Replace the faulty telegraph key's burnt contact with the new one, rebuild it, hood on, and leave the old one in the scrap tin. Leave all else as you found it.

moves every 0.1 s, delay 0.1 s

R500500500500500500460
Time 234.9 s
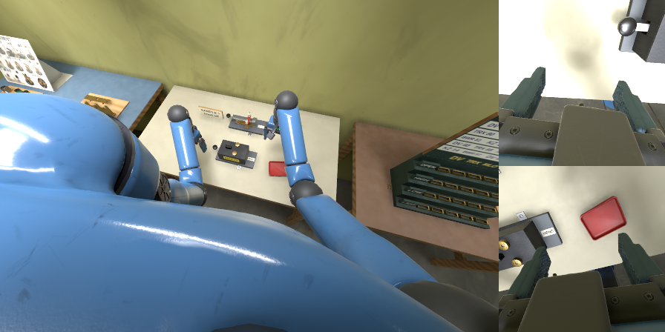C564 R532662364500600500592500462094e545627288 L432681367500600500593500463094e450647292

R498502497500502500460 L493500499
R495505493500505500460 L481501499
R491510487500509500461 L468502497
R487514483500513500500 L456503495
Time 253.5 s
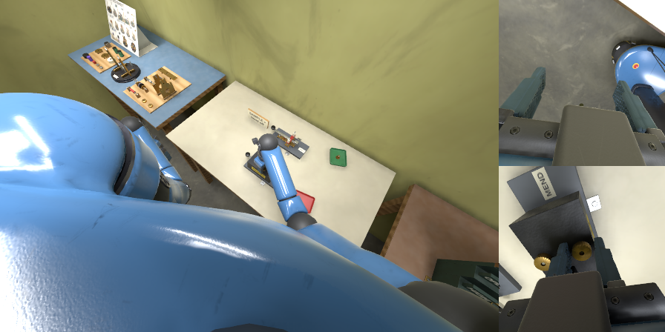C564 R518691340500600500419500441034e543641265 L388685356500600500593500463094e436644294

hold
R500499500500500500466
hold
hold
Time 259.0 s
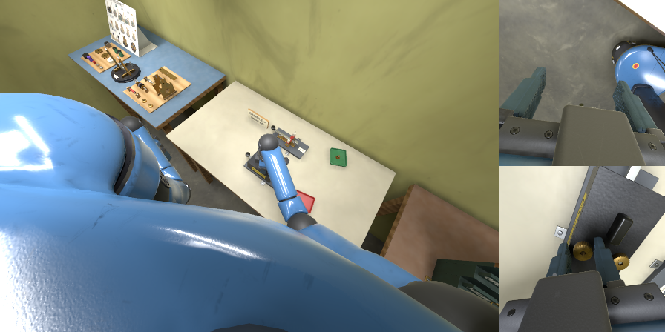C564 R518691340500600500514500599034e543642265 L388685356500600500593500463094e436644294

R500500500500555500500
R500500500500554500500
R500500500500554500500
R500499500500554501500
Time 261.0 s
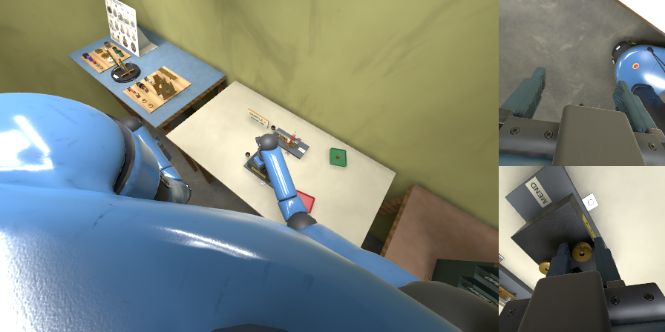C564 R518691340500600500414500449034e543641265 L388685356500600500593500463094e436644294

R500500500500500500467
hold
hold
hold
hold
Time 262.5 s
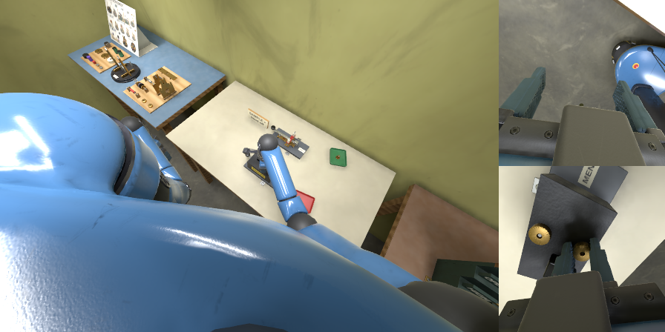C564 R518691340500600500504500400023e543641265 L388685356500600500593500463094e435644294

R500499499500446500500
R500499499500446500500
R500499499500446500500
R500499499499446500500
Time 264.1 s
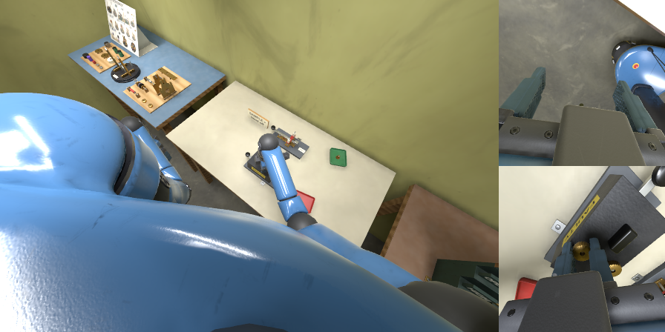C564 R518691340500600500476500597023e543641265 L388685356500600500593500463094e435644294

R500499499500446500500
R500499499500445500500
R500499499500445500500
R500499499500446500500
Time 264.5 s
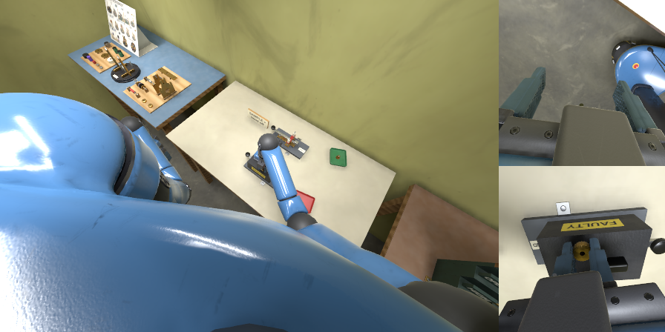C564 R518691340500600500412500547023e543641265 L388685356500600500593500463094e436644294

R500499499500450500511
R500499499500469500500
R500499499500489500500
hold
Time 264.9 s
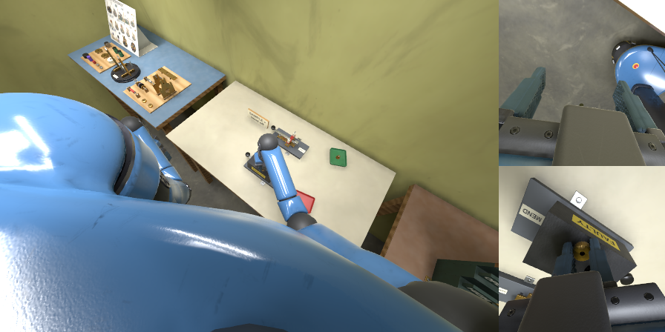C564 R518691340500600500400500491023e543641265 L388685356500600500593500463094e436644294

hold
hold
hold
hold
R500500500500523500500
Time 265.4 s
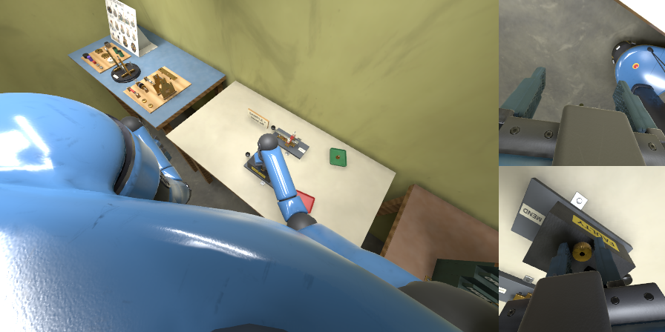C564 R518691340500600500400500490034e543641265 L388685356500600500593500463094e436644294

R500500500500547500500
R500499500500554500500
R500499500501554500500
R500500500501554500500
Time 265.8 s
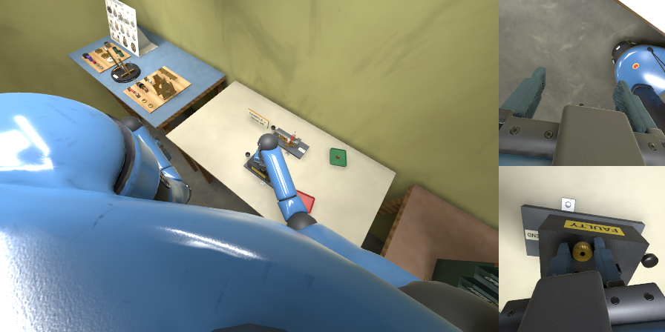C564 R518691340500600500411500545034e543641265 L388685356500600500593500463094e436644294

R500500500500554500500
R500499500500554500500
R500499500500554500500
R500500500500554500500
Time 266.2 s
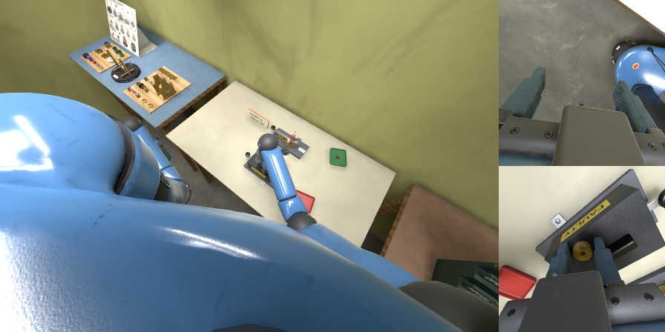C564 R518690340500600500473500596034e543641265 L388685356500600500593500463094e436644294

R500500500500554500500
R500500499500554500500
R500500499500554500500
R500500500500554500500
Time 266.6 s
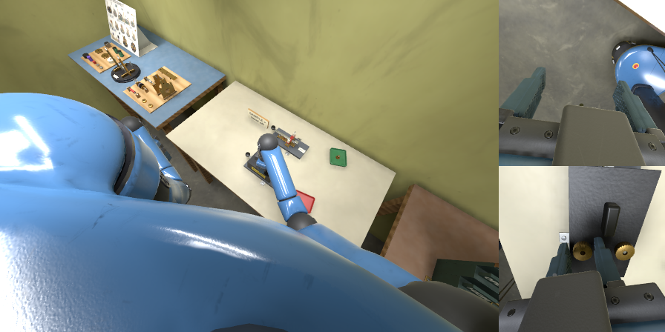C564 R518691340500600500553500585034e543641265 L388685356500600500593500463094e436644294

R500499500500554500500
R500499500500554500500
R500500500500554500500
R500500500500555500500
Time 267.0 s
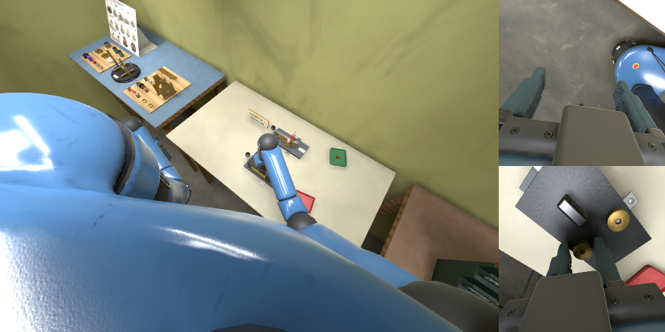C564 R518690340500600500598500518034e543641265 L388685356500600500593500463094e436644294

R500500500501554500500
R501500500501554500500
R500500499500554500500
R500499499500554500500
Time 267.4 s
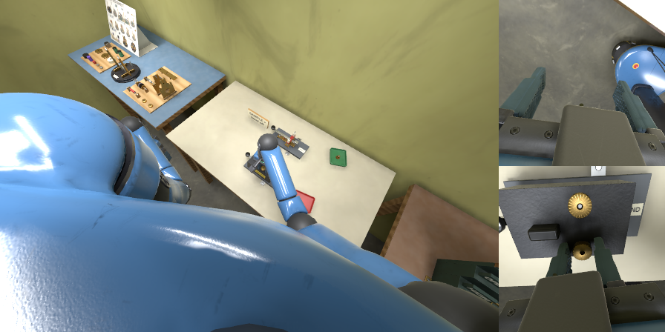C564 R518691340501600500579500439034e543641265 L388685356500600500593500463094e436644294

R500499500500554500500
R500500500500554500500
R500500500500554500500
R500500500501554500500
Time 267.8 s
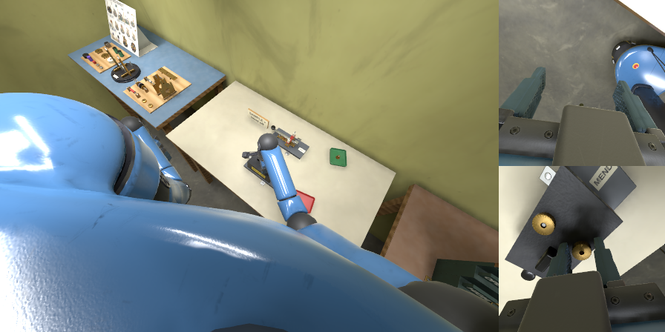C564 R518690340500600500508499400034e543641265 L388685356500600500593500463094e436644294

R500500500501555500500
R500500499500554500500
R500499500500550500500
R500499500500531500500
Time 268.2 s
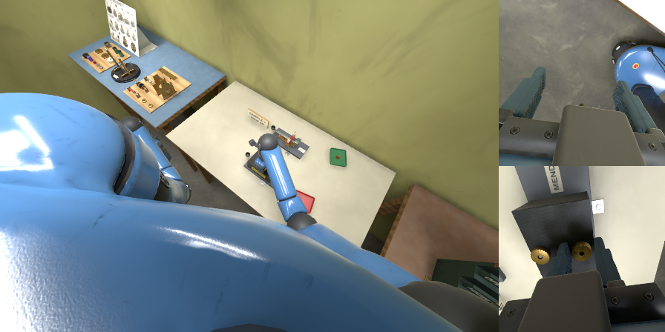C564 R518691340500600500431500428034e543641265 L388685356500600500593500463094e436644294

R500500500500511500500
hold
R500500500500499500467
hold
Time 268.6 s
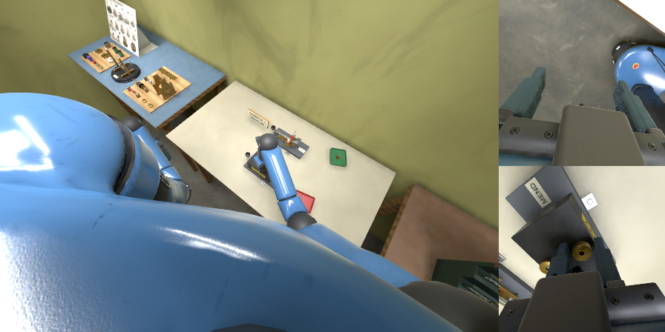C564 R518691340500600500413500450034e543641265 L388685356500600500593500463094e436644294

hold
hold
hold
hold
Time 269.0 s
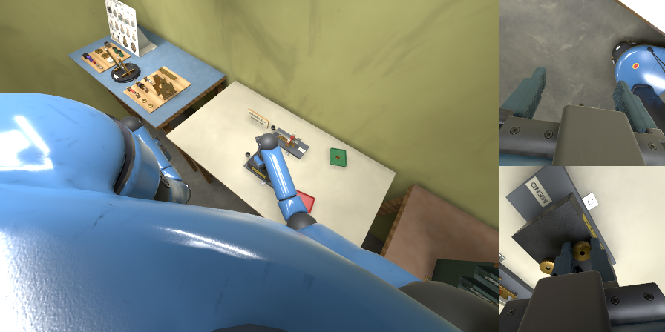C564 R518691340500600500414500449024e543641265 L388685356500600500593500463094e435644294

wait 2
R500499499500479500500
R500499499500457500500
R500499499500450500500
R500499499500449500500
